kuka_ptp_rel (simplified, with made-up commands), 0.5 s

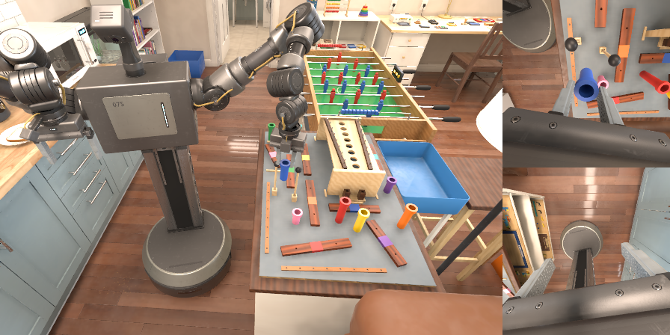R joints 139 25 -94 126 -75 46 -165, 359 -147 381, 0 0 -100, 0 -100 0, 110. L joints -5 128 0 132 -59 24 113, 331 473 245, 0 -1 -100, 46 89 -1, 37. Torso joints 747. Base. Camera 1014 237 866, -73 12 -67, 17 99 0

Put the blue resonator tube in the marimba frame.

R: PTP_REL {A1 0.00, A2 0.09, A3 -0.09, A4 -0.11, A5 -0.08, A6 0.02, A7 -0.25}
L: PTP_REL {A1 15.30, A2 0.90, A3 -17.17, A4 -11.24, A5 -7.49, A6 5.60, A7 -19.30}
L: GRIP(31.0)
